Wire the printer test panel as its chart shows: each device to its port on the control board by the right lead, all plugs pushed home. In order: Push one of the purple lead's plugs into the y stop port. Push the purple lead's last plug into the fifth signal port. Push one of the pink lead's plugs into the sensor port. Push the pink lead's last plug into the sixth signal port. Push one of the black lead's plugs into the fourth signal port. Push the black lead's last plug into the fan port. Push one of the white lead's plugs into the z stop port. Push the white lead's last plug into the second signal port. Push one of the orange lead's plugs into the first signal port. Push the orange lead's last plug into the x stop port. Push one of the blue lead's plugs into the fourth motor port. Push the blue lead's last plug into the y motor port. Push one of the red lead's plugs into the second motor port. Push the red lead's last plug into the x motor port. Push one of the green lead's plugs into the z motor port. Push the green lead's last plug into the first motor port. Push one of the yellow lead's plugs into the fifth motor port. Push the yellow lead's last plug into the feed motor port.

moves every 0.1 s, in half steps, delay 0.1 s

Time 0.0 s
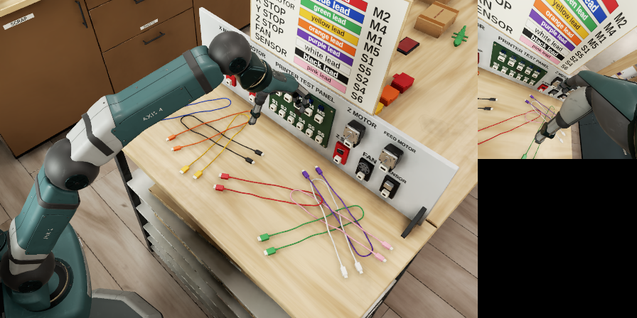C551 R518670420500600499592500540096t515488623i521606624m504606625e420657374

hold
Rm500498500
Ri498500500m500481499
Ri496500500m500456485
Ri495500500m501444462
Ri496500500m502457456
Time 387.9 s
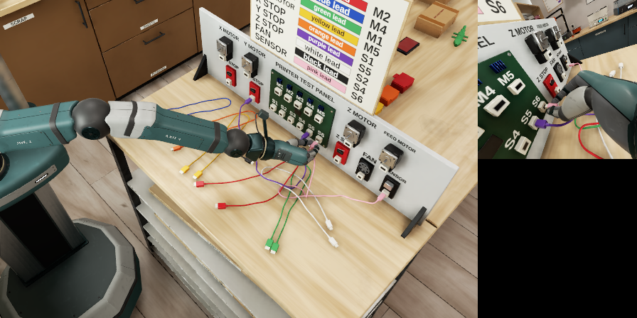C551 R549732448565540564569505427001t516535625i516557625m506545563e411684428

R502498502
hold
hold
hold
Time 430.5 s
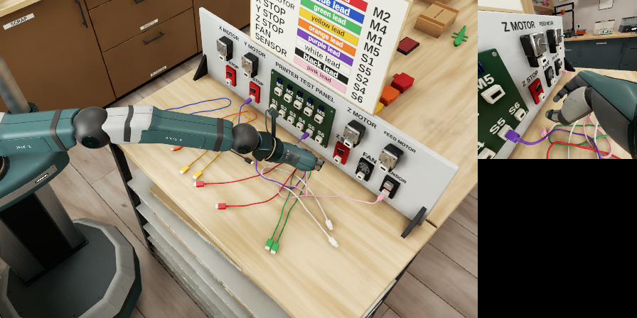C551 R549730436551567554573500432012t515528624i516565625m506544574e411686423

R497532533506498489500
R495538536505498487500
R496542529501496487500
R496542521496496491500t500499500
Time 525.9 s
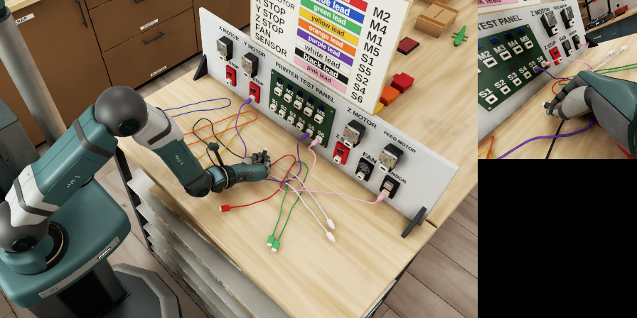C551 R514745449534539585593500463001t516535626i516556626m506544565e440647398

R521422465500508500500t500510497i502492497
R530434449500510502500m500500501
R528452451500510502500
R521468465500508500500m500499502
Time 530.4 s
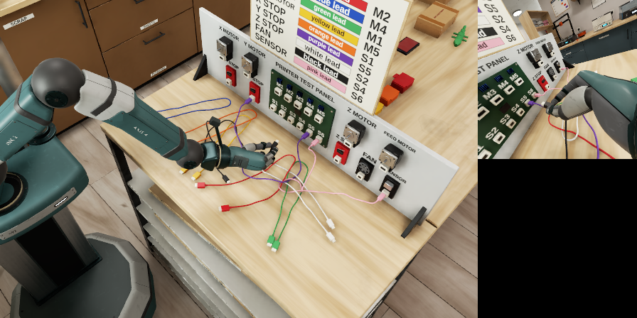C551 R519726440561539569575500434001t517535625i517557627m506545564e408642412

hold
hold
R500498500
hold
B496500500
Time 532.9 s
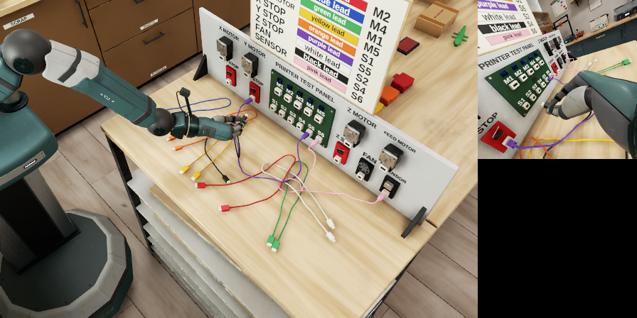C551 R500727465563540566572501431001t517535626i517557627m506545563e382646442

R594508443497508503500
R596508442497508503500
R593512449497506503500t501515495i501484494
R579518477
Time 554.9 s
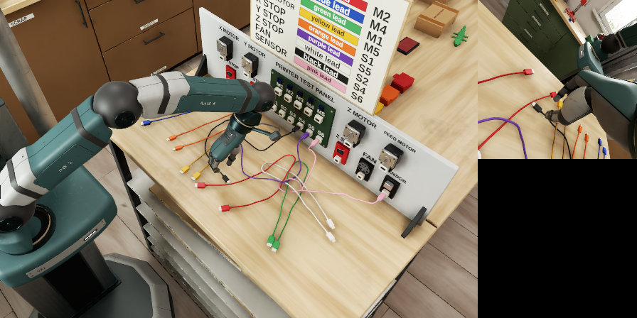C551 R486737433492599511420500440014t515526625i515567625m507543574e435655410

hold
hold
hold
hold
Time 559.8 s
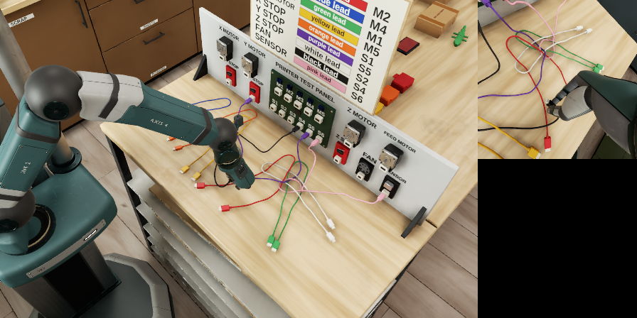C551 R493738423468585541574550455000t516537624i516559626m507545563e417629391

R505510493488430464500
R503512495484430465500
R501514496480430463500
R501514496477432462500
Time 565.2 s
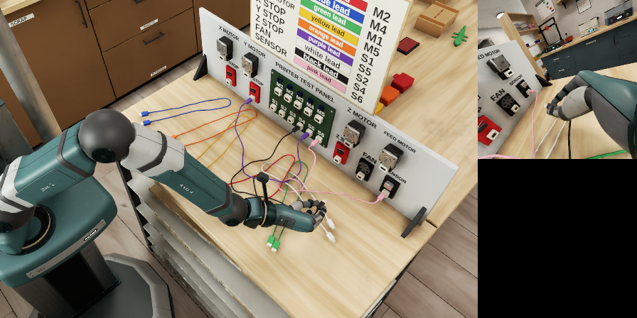C551 R548733397567540563568501427001t515535625i516557626m507544564e438647381

R570492462
R545494472500504500500
R523498483
hold
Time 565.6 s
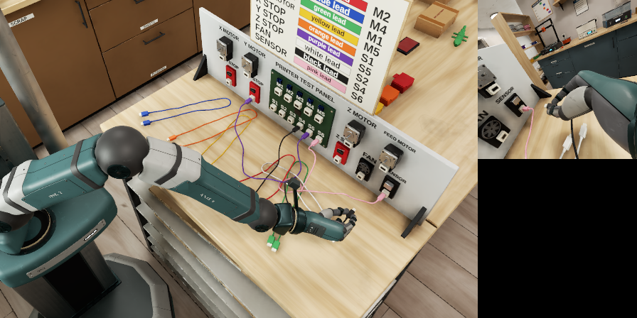C551 R566731389569541559565501424001t515535625i516557625m507545563e443655378

hold
hold
B499500500
B490500499
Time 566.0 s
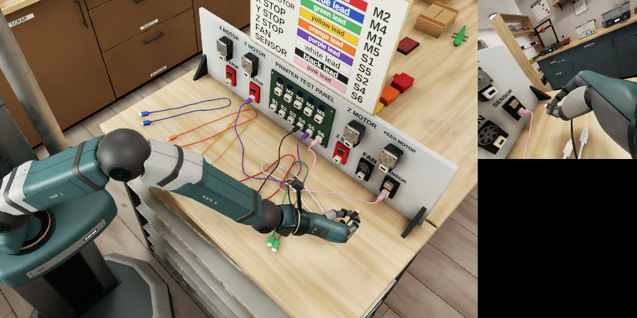C551 R567731389570541559564501424001t515535625i516557625m507545563e444656378

B475500498
R497496503500500498500 B462500496
B456500495
B461500495
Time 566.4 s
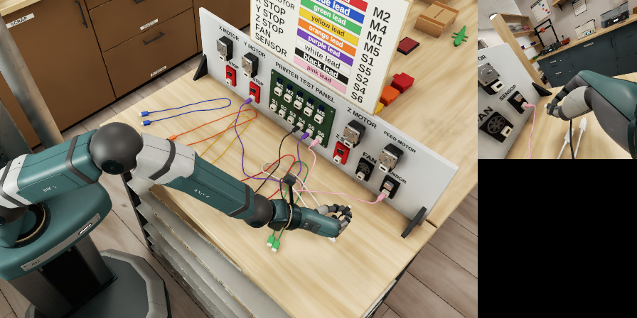C551 R563731392570540559564501423001t515535625i516557625m507545563e437656384

B474500497
hold
hold
hold
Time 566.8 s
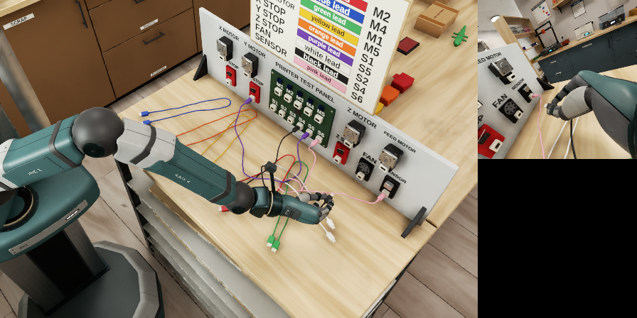C551 R553730401571540558563500423001t515535625i516557625m507545563e429656391

hold
hold
hold
hold
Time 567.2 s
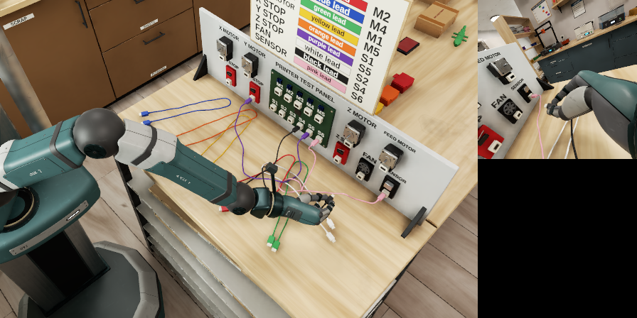C551 R553731400571540558563500423001t515535625i516557625m507545563e430656391

hold
R513502512498498502500
R530506524499496506500
R552512542498494511500
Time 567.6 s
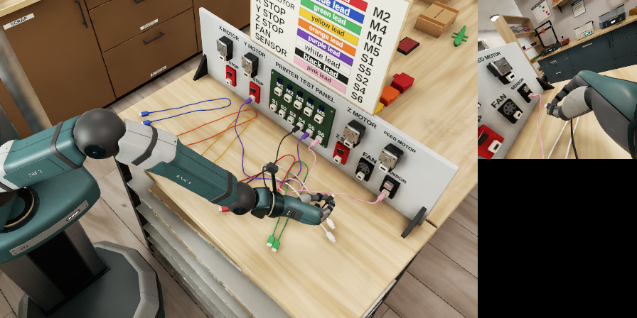C551 R553731400571540558563500423001t515535625i516557625m507545563e430656392

R564518552498492511500
R562522552498492509500
R555524545499494504500
R540518534500496502500
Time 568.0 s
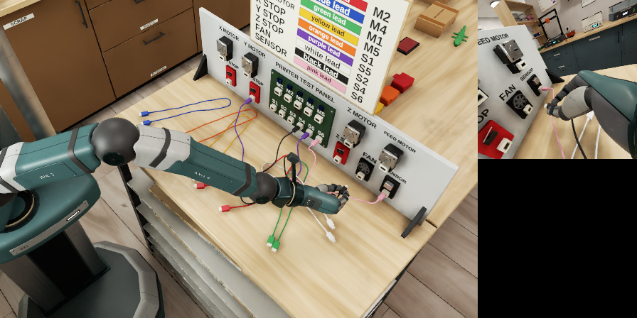C551 R566735411564546561568504426001t515535625i516557625m507545563e435668395

R530512524500496500500
R522504518
R518500515
R510498508
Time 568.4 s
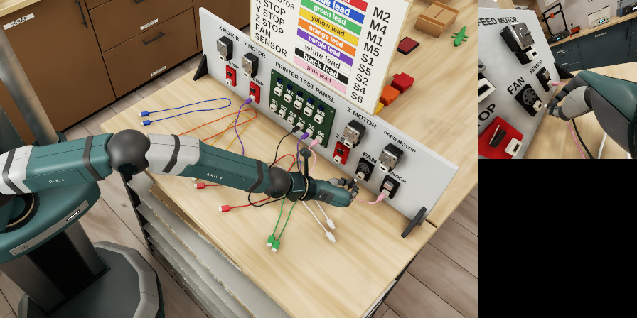C551 R573738418562547563570505428001t515535625i516557625m507545563e439679398

hold
hold
R507500505500500500500
R514502507
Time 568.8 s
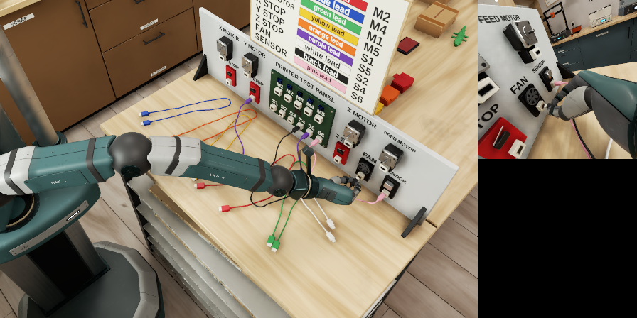C551 R574738419562547563570505429001t515535625i516557625m507545563e439681398

R512502508
R505502503500500498500
R505498503
R505502505
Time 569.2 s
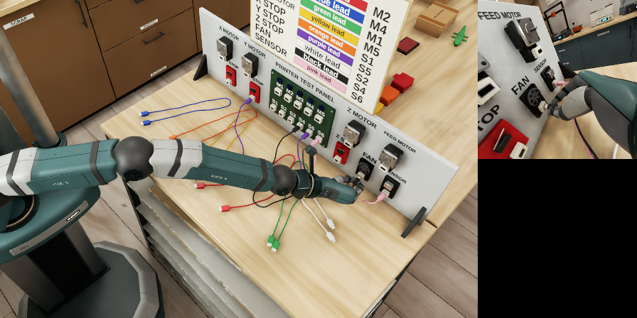C551 R576738420561547564570505429001t514535625i516557625m507545563e440685399

R505500505500500500500t504514496
hold
hold
hold
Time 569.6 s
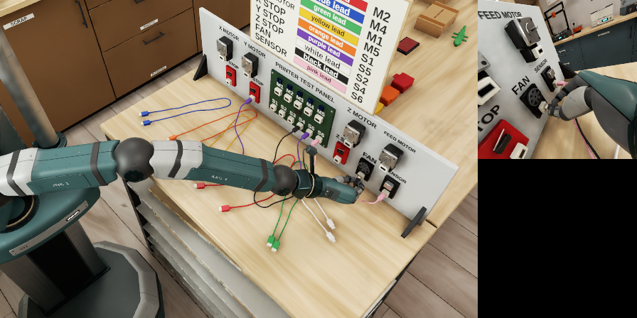C551 R576738420561547564570504429001t513535625i516557625m507545563e440686399

Rt506514496
hold
hold
R505500503505502505500t506518494i503483494
R505500503508504508500t506519493i503483493
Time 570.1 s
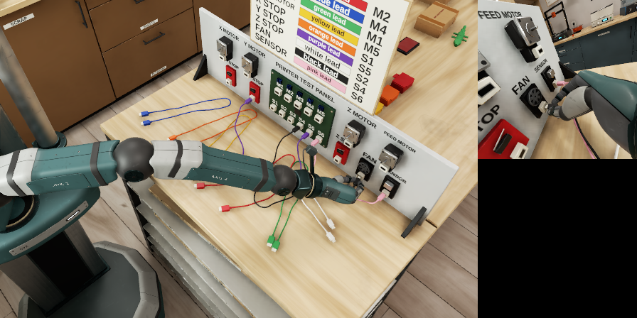C551 R576738420561547564570504429001t513535625i516557625m507545563e440686399

R503500505508502507500t507519493i503482493
R502500508
R502496508498498498500
R502494510495496495500
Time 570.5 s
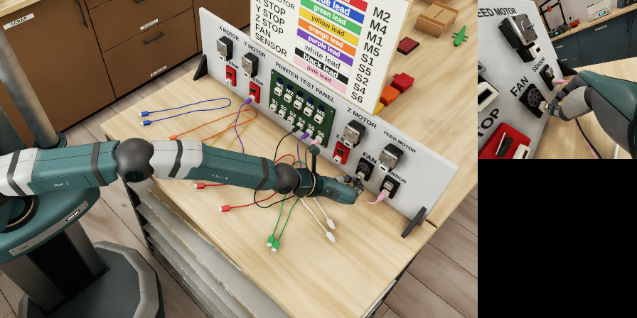C551 R576738420560547564569510428000t513536625i516557626m507545563e440686399

R502494508494496493500
R504496507494498493500
R505498505500500498500
R505500505505502503500
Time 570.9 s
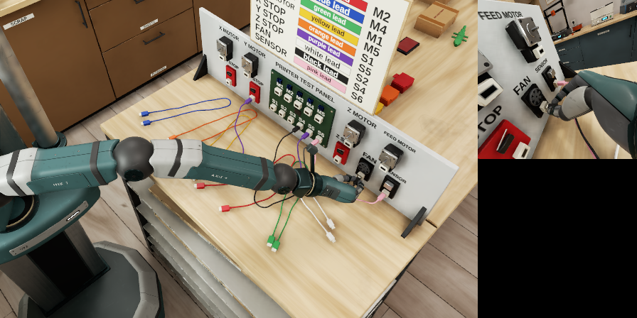C551 R576737420561547564570505429000t514536625i516557626m507545563e440685399

R506500507505502505500
R504500507
R504500507502500502500
hold
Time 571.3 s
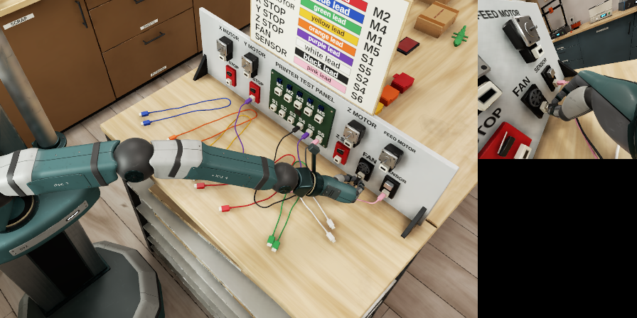C551 R576738421560547564569509428000t514536624i516557626m507545563e440686399

hold
R502500510505502505500t508521492i504478491
R501500514510504508500t508529488i506471486
Rt508529487i506470485
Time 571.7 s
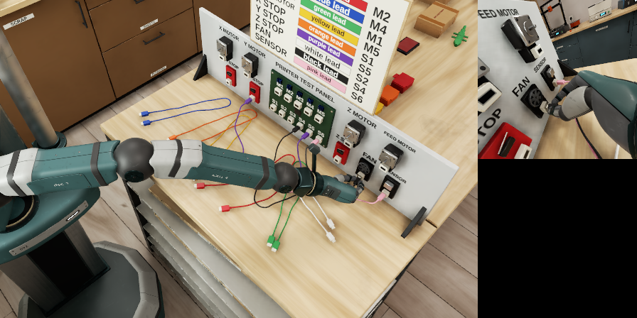C551 R576738421560547565569511428000t514536624i516557626m507545563e440686399

R505502513i506469484
R507502513497498497500t509528487i506470485
R507498513492494493500
R505496515492494492500
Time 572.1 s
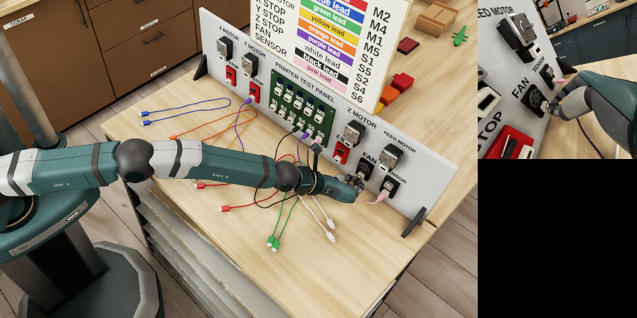C551 R576738421560547565568514428000t513537624i516557626m507545563e440687399

R506496517494496493500
R504500520500498500500
R502502518507502505500
R503504516512504510500
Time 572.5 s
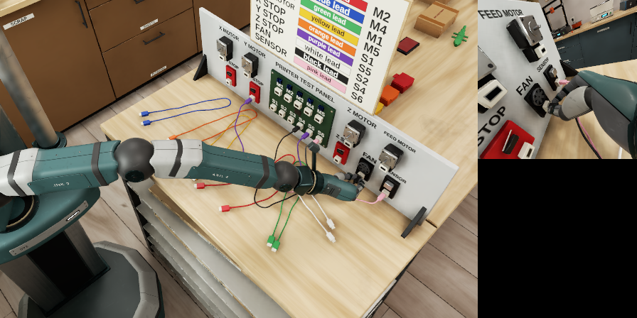C551 R577737422560547565570509429000t515537624i516558626m507545563e440687400

R505504513512506510500
hold
R506502511
R505502513498498498500
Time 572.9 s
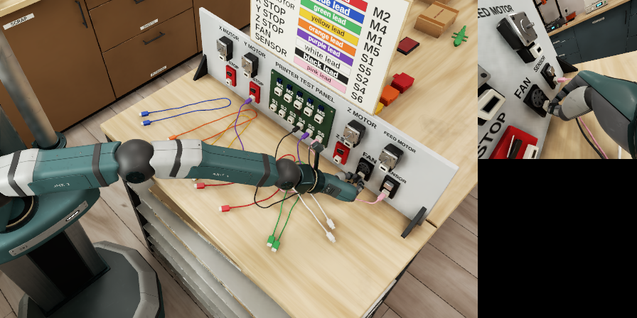C551 R577737422560546566566518427000t515537624i516557626m507545563e440688400

R505502513495496495500
R503502514495496497500
hold
hold
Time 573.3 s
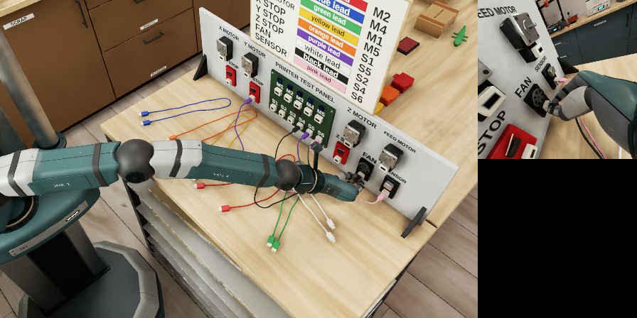C551 R577737422560546565568515428000t515537624i516557626m507545563e440688400

R502502508497498497500t506522492i504477490
R499502504495496495500t502507498i501492498
R498502500494496493500t500499500i500501500
R498502498495498495500t499497500i499503500
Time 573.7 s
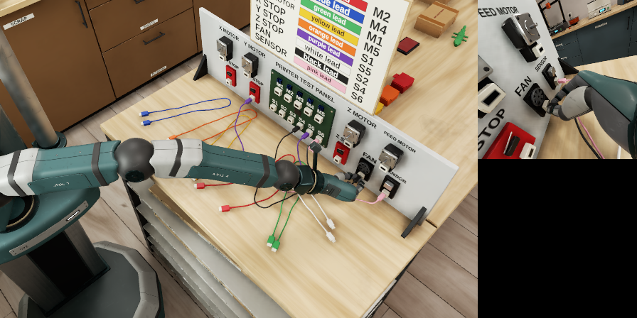C551 R576738422560547565569512428000t516537625i517558626m507545563e440687400

R498502498497498497500t499495499i499504499
R497502497t499494500i499505499m500498503
R499500496500500500500t499496500m500499503
Rt500498500i500502500m499499508
